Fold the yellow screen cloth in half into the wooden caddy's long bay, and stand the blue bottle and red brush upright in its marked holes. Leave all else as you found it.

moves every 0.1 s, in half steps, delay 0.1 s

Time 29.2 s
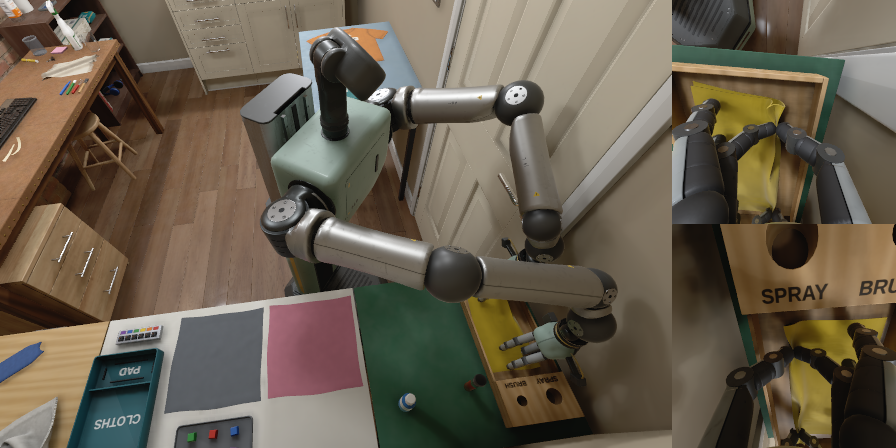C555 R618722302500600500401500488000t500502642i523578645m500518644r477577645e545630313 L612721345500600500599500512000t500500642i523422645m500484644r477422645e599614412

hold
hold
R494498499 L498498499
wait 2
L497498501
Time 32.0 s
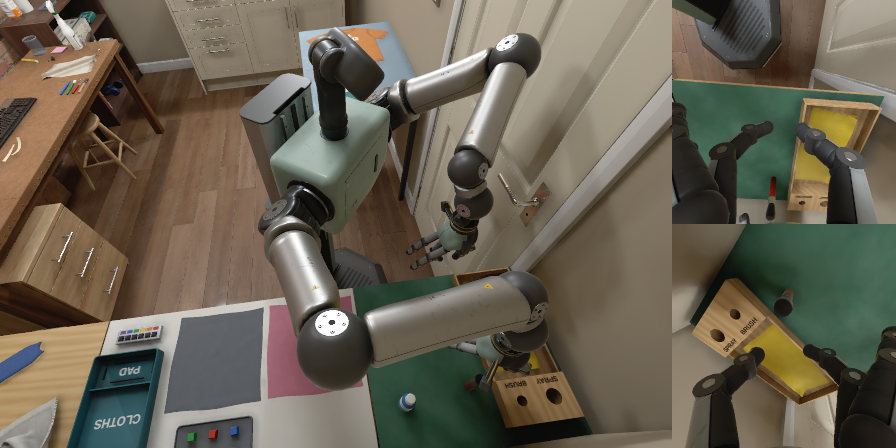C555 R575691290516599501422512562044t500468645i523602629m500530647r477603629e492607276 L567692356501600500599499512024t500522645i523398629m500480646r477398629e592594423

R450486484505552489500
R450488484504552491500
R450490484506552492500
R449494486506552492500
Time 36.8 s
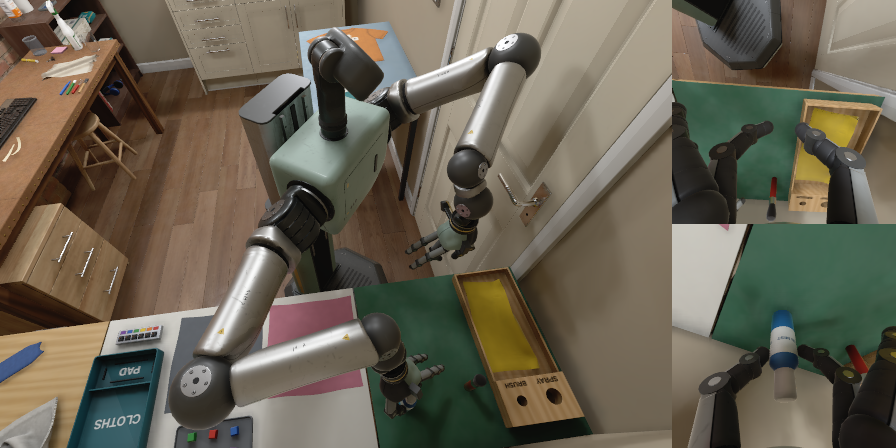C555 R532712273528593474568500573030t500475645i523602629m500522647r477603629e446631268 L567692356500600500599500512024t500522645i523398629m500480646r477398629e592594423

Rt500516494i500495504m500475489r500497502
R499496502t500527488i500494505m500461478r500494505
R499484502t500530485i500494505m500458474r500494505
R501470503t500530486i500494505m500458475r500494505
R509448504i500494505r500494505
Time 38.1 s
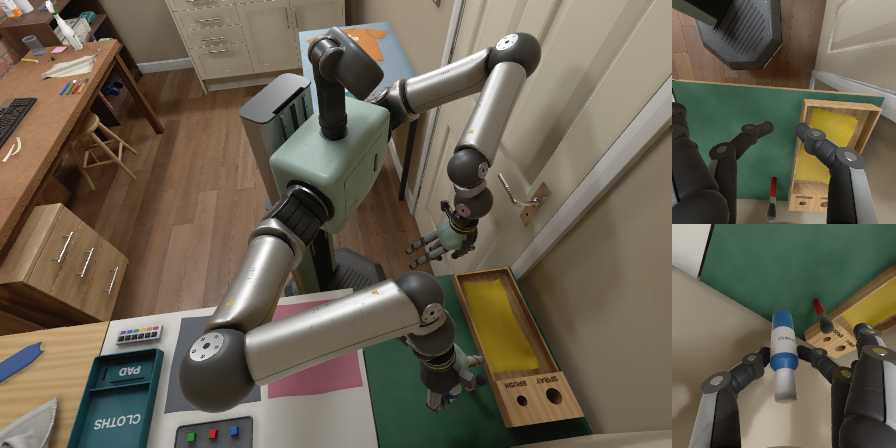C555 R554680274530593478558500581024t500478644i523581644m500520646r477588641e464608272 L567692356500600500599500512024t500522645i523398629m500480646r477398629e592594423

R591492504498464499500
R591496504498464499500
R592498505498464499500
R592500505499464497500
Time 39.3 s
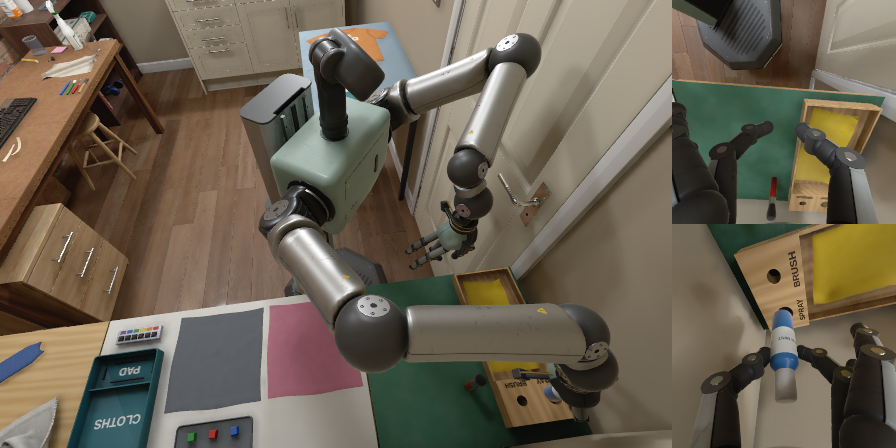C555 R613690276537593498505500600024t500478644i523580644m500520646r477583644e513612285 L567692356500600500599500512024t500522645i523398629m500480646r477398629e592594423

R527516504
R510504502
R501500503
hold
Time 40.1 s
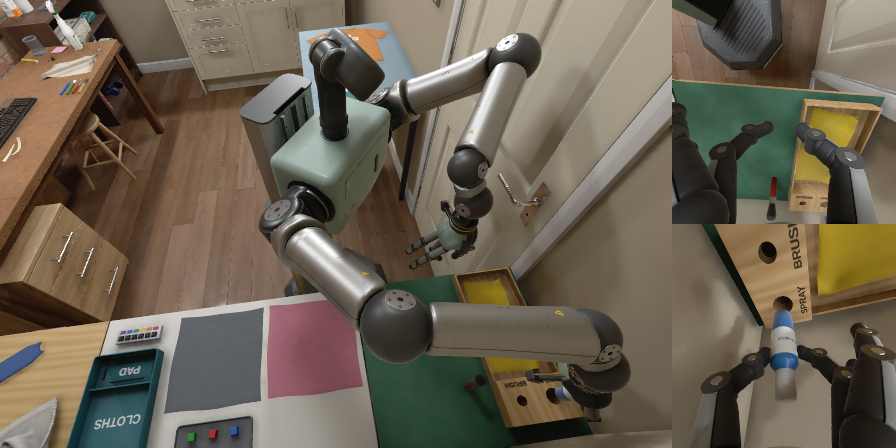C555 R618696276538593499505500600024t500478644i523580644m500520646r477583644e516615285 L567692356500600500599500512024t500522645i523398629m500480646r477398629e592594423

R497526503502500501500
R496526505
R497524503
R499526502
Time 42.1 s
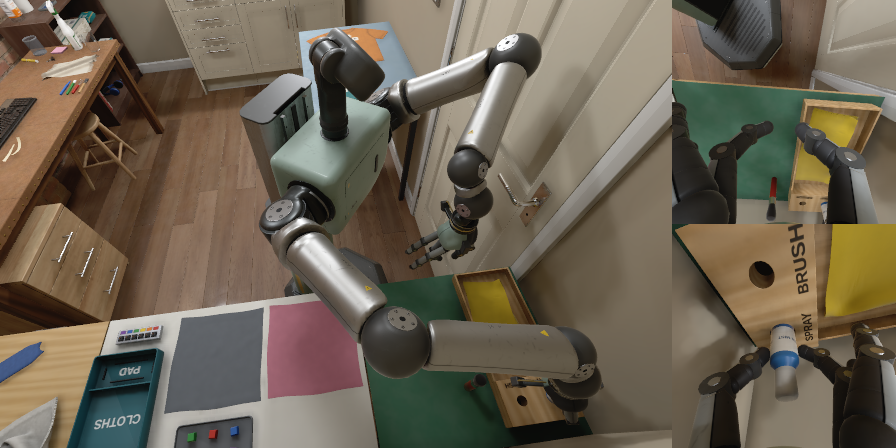C555 R617708277537593499505499600032t500474644i523583643m500524646r477585643e516620283 L567692356500600500599500512024t500522645i523398629m500480646r477398629e592594423

R468436503t500494500i500514490m500506500r500512492
R447436506i500509493r500509493
R424446512i500508493
R400470516i500507494r500504497
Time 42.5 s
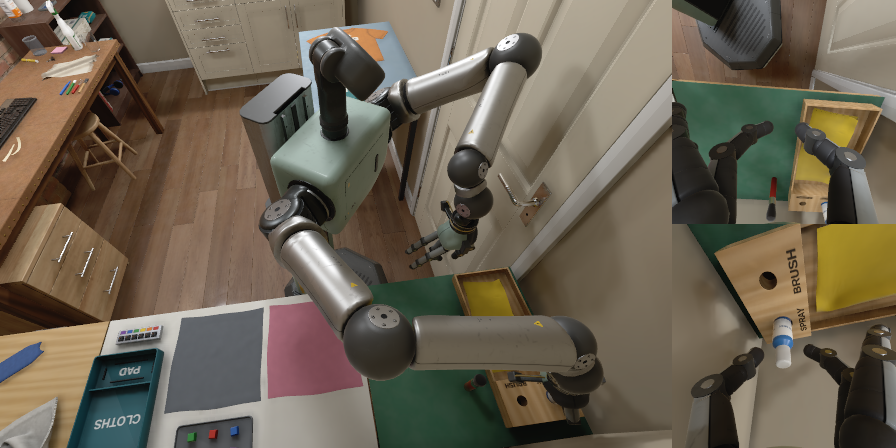C555 R608696277538593499505499600046t500467644i523597634m500531646r477597634e504613278 L567692356500600500599500512024t500522645i523398629m500480646r477398629e592594423

R383494519i500504496e400494463
R379510519i500504496r500504496e399504467
R383516521499500502500i500503497r500504497
R394520520i500502498
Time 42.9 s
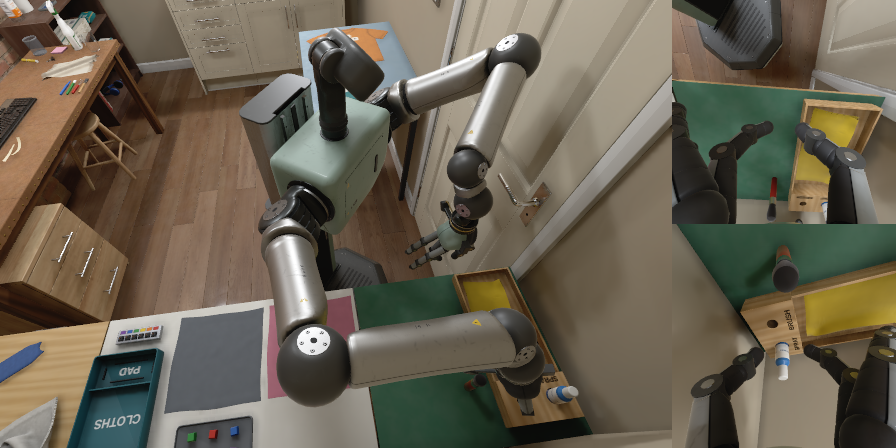C555 R583695281538593499505499600046t500467644i523599632m500531646r477600631e480613271 L567692356500600500599500512024t500522645i523398629m500480646r477398629e592594423

R411520517
R440514512
R464508508
R484504506i500503498
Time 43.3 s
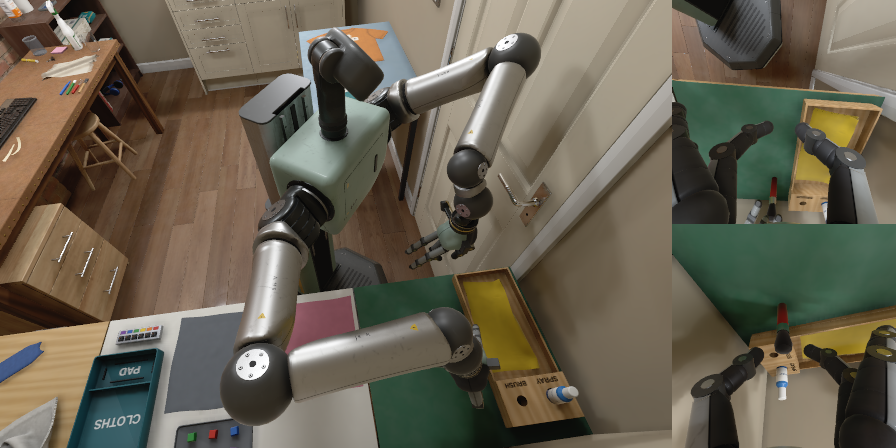C555 R566698283538593498505500600046t500467644i523598633m500531646r477602629e467618268 L566692356500600500599500512024t500522645i523398629m500480646r477398629e592594423

hold
R499498502i500504496
hold
hold
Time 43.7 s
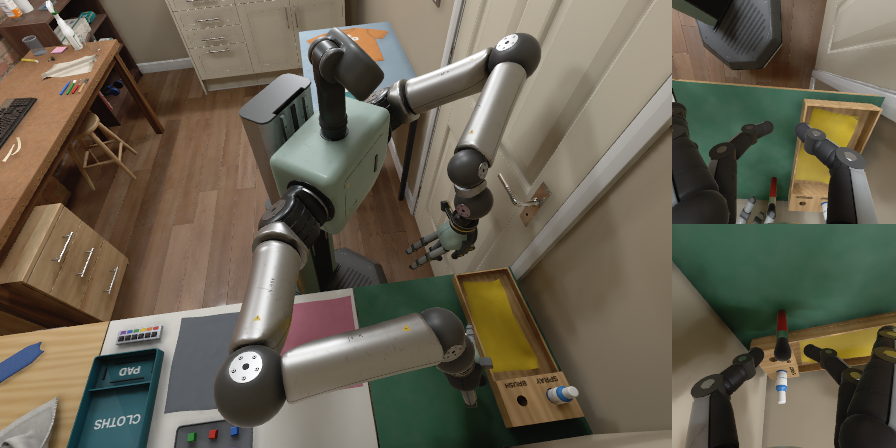C555 R565699284537593498505500600046t500467644i523601631m500531646r477602629e467618268 L567692356500600500599500512024t500522645i523398629m500480646r477398629e592594423

hold
R505508502t500503500m500497500
R513520501t500504500m500496500
R522538501m500496500e531506499
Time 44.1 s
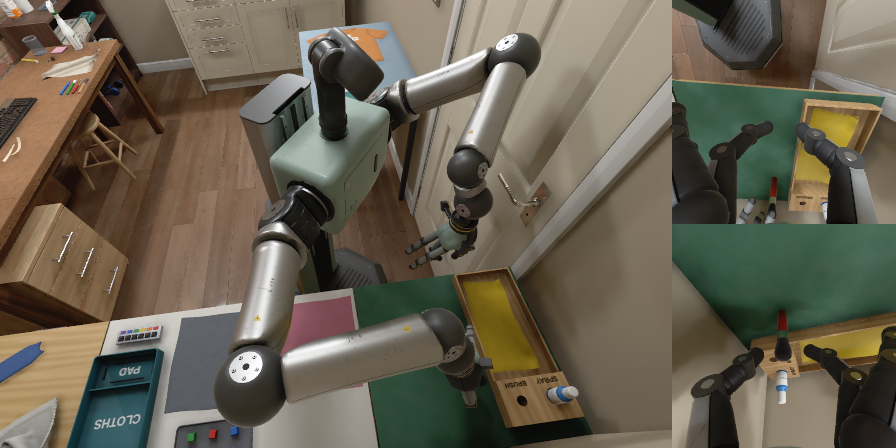C555 R566700284537593498505500600044t500468644i523602629m500530646r477602629e469619268 L567692356500600500599500512024t500522645i523398629m500480646r477398629e592594423

R529550500t500504500m500496500e536506499
R527554499m500495499
R522550501t500513497i500497503m500481494r500496503
R514538502t500501501i500501500m500500501r500501500e522530495
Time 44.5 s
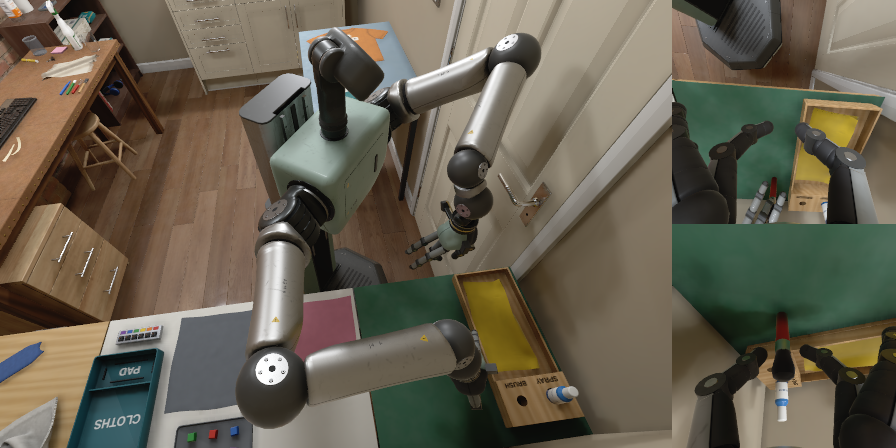C555 R571712283537593499505499600034t500472644i523602629m500524646r477602630e476621268 L567693356500600500599500512024t500522645i523398629m500480646r477398629e592594423

R510526502t500506499i500499501m500492499r500499501e516532494
R504512502t500496502i500501499m500509503r500502498e508516497 L498498504
Rt500497501i500501499
hold
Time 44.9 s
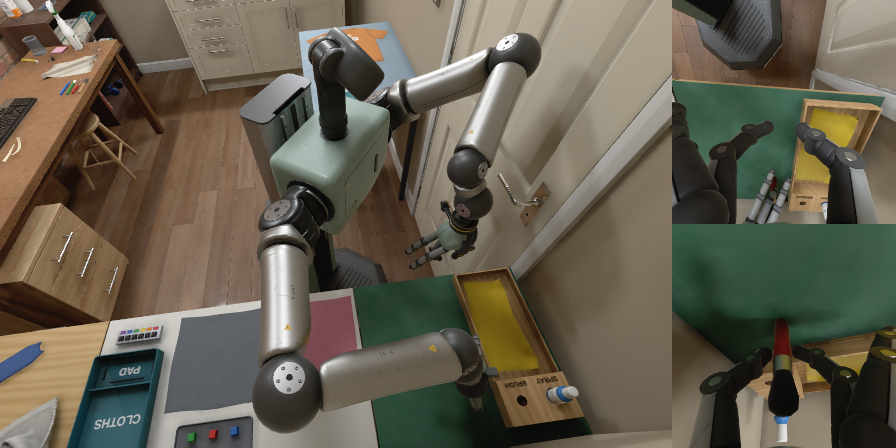C555 R573717283537593499505500600026t500476644i523600631m500520646r477601630e478625267 L567692356500600500599500512024t500522645i523398629m500480646r477398629e592594423

Ri500503497r500501499
Rt500502500i500502498m500498500
R501498503t500505500m500495500
R500498504m500495500
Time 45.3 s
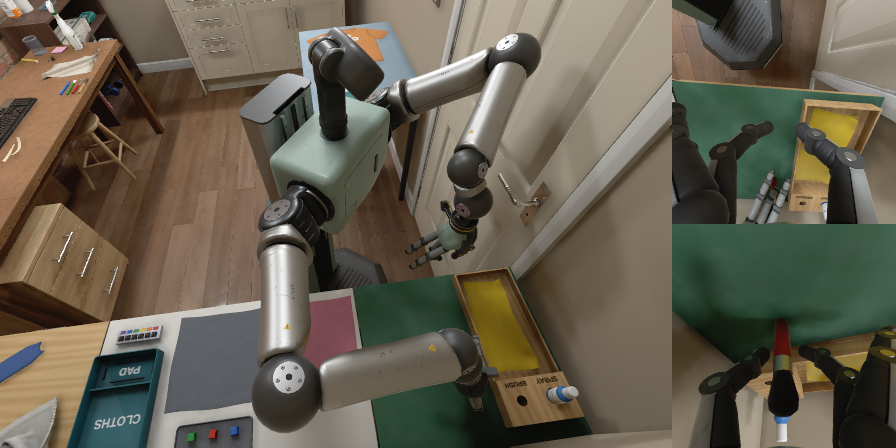C555 R573717283537593499505500600029t500476645i523600631m500523647r477602629e478625267 L567692356500600500599500512024t500522645i523398629m500480646r477398629e592594423

Rt500505500m500495500
Rt500505500m500495500
Rt500505500m500495500
Rt500505500m500495500
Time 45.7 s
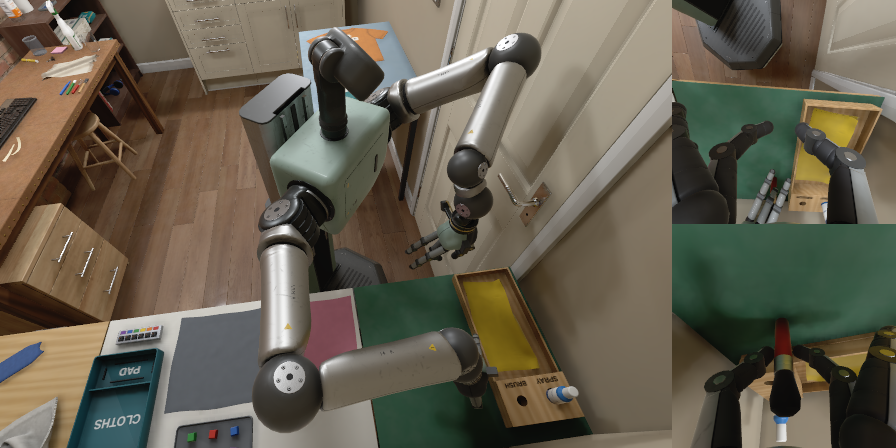C555 R573717283537593499505500600018t500481645i523600631m500517647r477602629e478625267 L567692356500600500599500512024t500522645i523398629m500480646r477398629e592594423

Rt500502500m500498500
Rt500510496i500501499m500484493r500498502
Rt500519491i500498502m500470484r500496503
R499496502t500526486i500495504m500461476r500494505
R499488502t500526486i500493505m500462476r500494505
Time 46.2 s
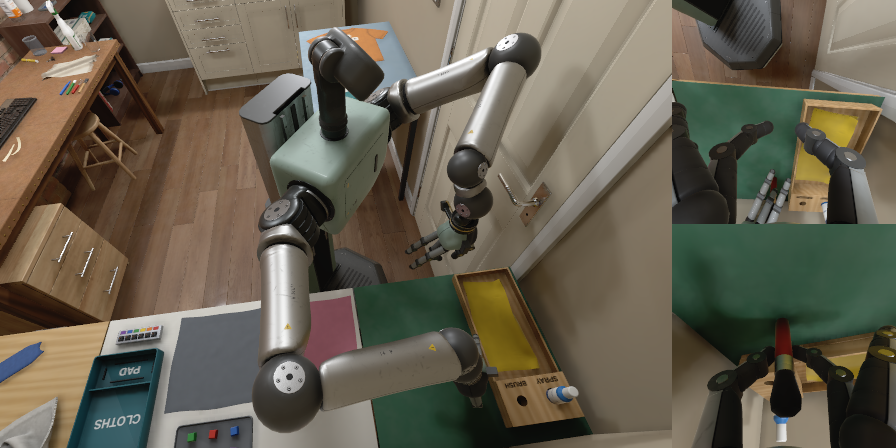C555 R573717283537593499505500600013t500484644i523598633m500514646r477599631e478625267 L567692356500600500599500512024t500522645i523398629m500480646r477398629e592594423

R501474503t500526486i500493505m500461475r500494505
R503454503t500526486i500493505r500493505
R508434502i500493504r500493504
R520422496i500494504r500493504
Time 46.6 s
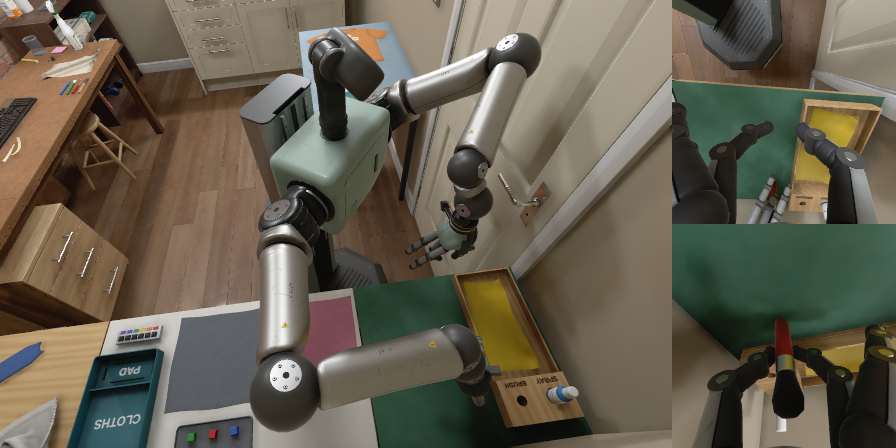C555 R574710283537593499505500600001t500488642i523590639m500507643r477592637e477622268 L567692356500600500599500512024t500522645i523398629m500480646r477398629e592594423

R535422490t500522488i500495503m500471480r500493504
R561444482i500495502r500494503e551468519
R564472481t500495504i500517487m500507506r500516489e555476519
R533492491t500497504m500504505e533492510
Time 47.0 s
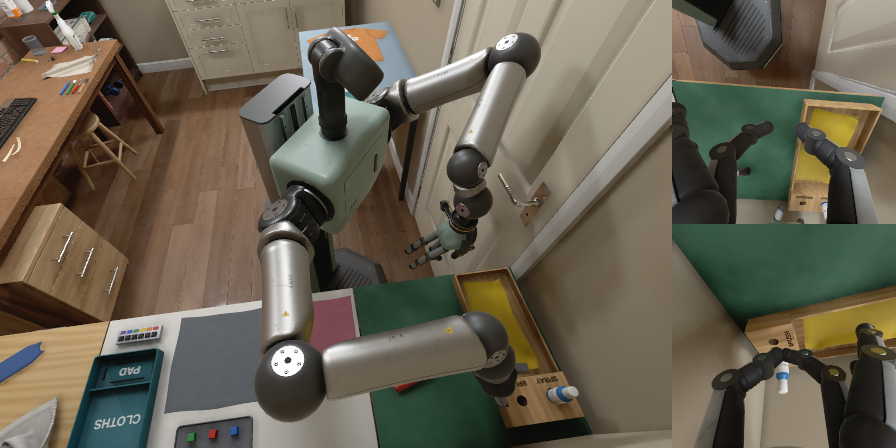C555 R584696280537593499505499600000t500492641i523583643m500503642r477585641e486615271 L567692356500600500599500512024t500522645i523398629m500480646r477398629e592594423

R504498500t500499503m500503504
Rt500502501m500498501
Rt500504500
Rm500498499
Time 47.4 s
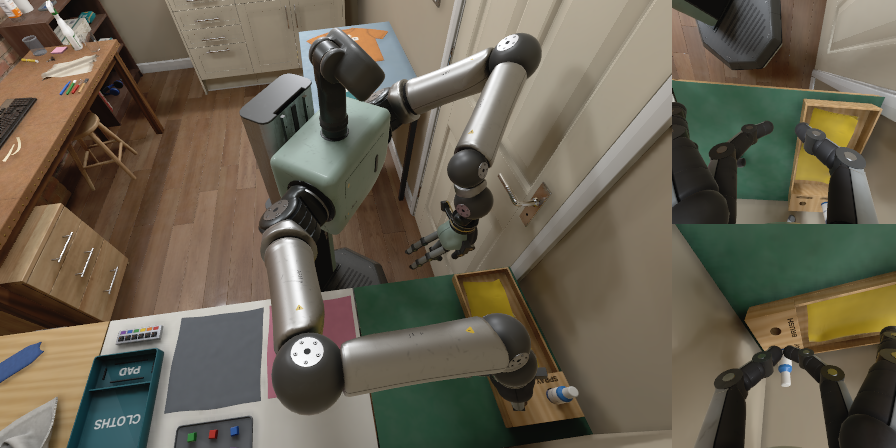C555 R586696279537593499505499600000t500490645i523602629m500506647r477602630e486615271 L566692356500600500599500512024t500522645i523398629m500480646r477398629e592594423

Rt500513494i500497503m500481490r500498501
Rt500518490i500494505m500472483r500494505
R496498505499498502500t500515492m500477487r500494505
R485502509498496508500t500503496i500499501m500492494r500498502
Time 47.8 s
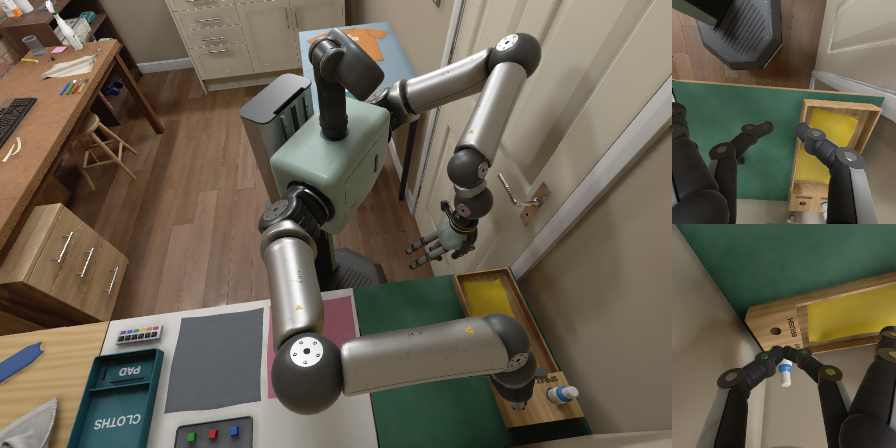C555 R586696279537593499505500600000t500492644i523599633m500504646r477599632e486615271 L567692356500600500599500512024t500522645i523398629m500480646r477398629e592594423

R471510515495490515500t500487500i500504497m500512500r500503497
R453518527492484527500t500480500i500505496m500522501r500505495
R439524533491478535500t500482501m500521502r500505496
R432528537491476540500
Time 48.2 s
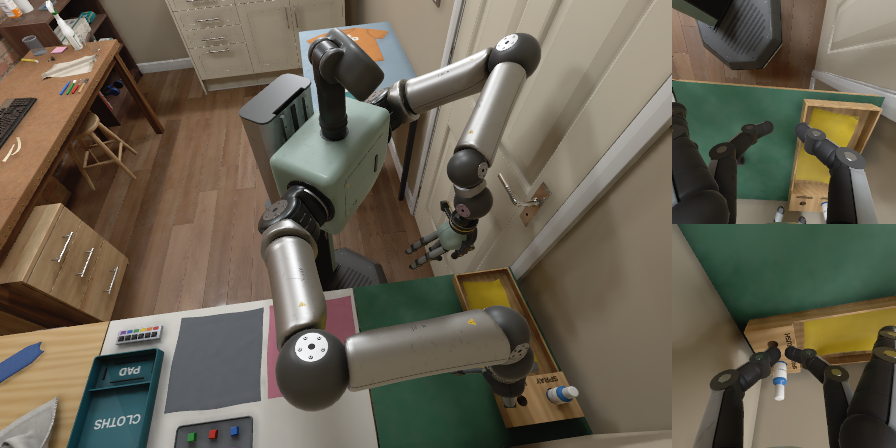C555 R578699283522597498495504600020t500480644i523602630m500518646r477600631e491612274 L567692356500600500599500512024t500522645i523398629m500480646r477398629e592594423

R430530538490476542500e551478528
R427530539489476543500t500498500m500501500e559474536
R428528537489476543500e563468544
R428532537489474543500e567470550
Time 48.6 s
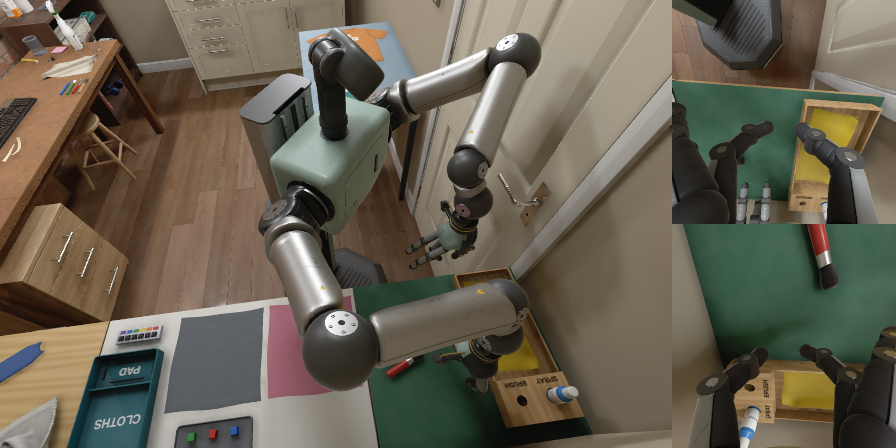C555 R562706290492599491474506596036t500472644i523602630m500526647r477603629e502607281 L567692356500600500599500512024t500522645i523398629m500480646r477398629e592594423

R430530538490476542500t500501501m500499500e569476556
R432530537491476540500e568488553
R439526532491480535500t500501500e565492554
R457518522494486523500e550494545
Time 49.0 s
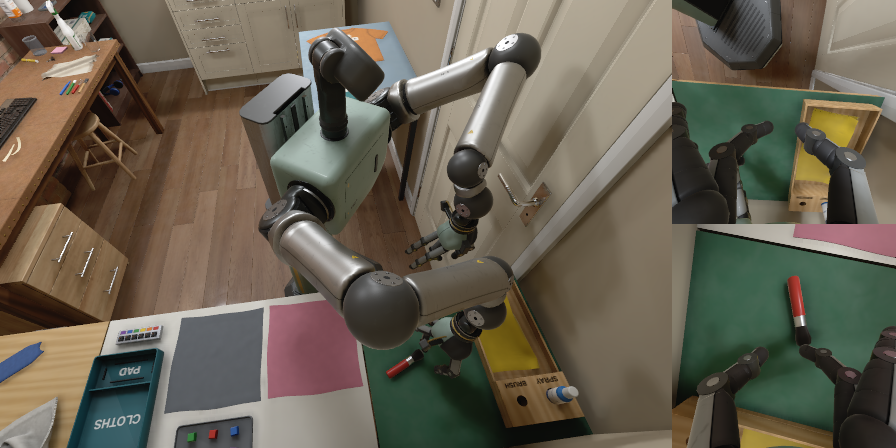C555 R546713298465592480455502589035t500473645i523602630m500525647r477603629e516603292 L567692356500600500599500512024t500522645i523398629m500480646r477398629e592594423

R474510514498492514500e530500527
hold
R497500503499500502500
hold
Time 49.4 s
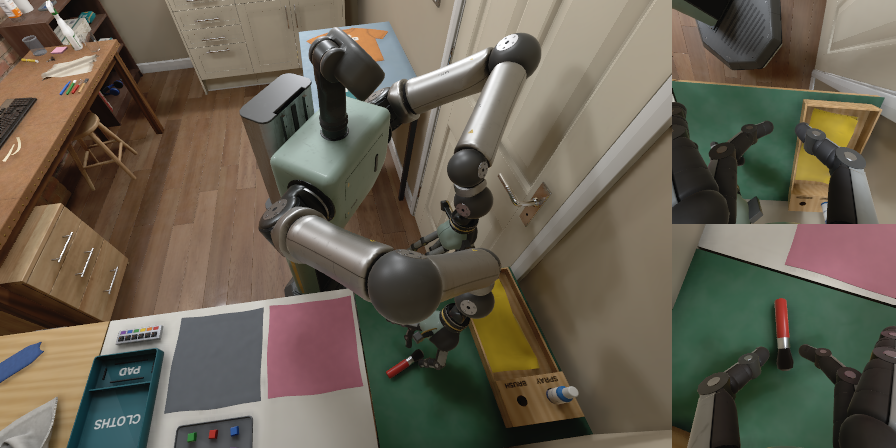C555 R541715300458587476450500587034t500474645i523602630m500525647r477603629e520602296 L567692356500600500599500512024t500522645i523398629m500480646r477398629e592594423

hold
R496506500
R490514498
R484526493
